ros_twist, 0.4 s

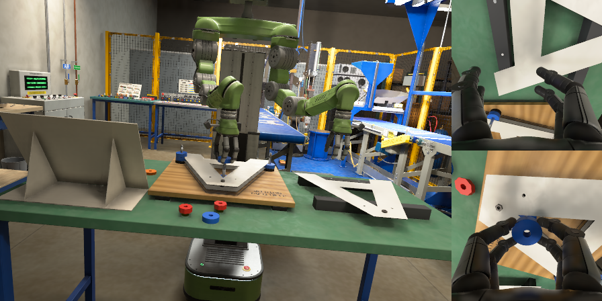R 584 -43 134, 0 0 -100, -90 -43 0, 32, tips 19 -24 146, 18 24 146, -18 25 146, -18 -24 146. L 473 405 161, 0 0 -100, 100 -2 0, 90, tips 18 23 146, 18 -83 143, -18 -84 142, -18 23 146. Base. Camera 1666 -29 402, -98 -1 -21, -3 100 8

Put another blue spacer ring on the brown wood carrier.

right_twist: {linear: {x: 0.000, y: 0.001, z: -0.086}, angular: {x: 0.00, y: 0.00, z: 0.00}}
right_gripper: {position: 0.017}
right_thumb: {thumb_x: 0.000, thumb_y: 0.000, thumb_z: 0.000}
right_index: {index_x: 0.000, index_y: 0.000, index_z: 0.000}
right_middle: {middle_x: 0.000, middle_y: 0.000, middle_z: 0.000}
right_ring: {ring_x: 0.000, ring_y: 0.000, ring_z: 0.000}
left_twist: {linear: {x: 0.000, y: 0.000, z: 0.000}, angular: {x: 0.00, y: 0.00, z: 0.00}}
left_gripper: {position: 0.090}
left_thumb: {thumb_x: 0.000, thumb_y: 0.000, thumb_z: 0.000}
left_index: {index_x: 0.000, index_y: 0.000, index_z: 0.000}
left_middle: {middle_x: 0.000, middle_y: 0.000, middle_z: 0.000}
left_ring: {ring_x: 0.000, ring_y: 0.000, ring_z: 0.000}
cmd_vel: {linear: {x: 0.000, y: 0.000}, angular: {z: 0.000}}
